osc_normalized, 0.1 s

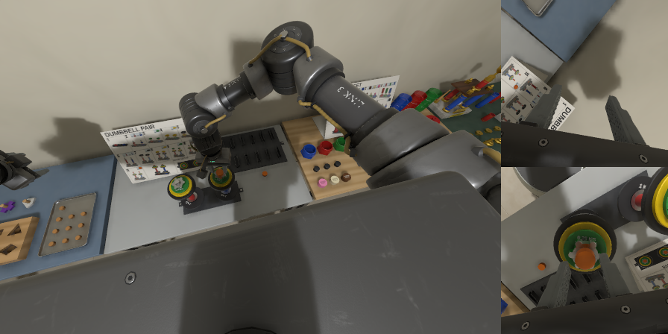R 433 34 277, 0 -1 -100, 26 97 0, 40. L 534 608 389, 65 29 -71, 56 45 70, 61. Base. Head -14 62. Camera 112 -15 860, 46 -11 -88, -24 -97 0

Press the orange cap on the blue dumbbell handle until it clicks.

[-0.002, -0.001, -0.029, 0.000, 0.000, 0.000, 0.33, 0.000, 0.000, 0.000, 0.000, 0.000, 0.000, -0.11, 0.000, 0.000, 0.000, 0.000, 0.000]
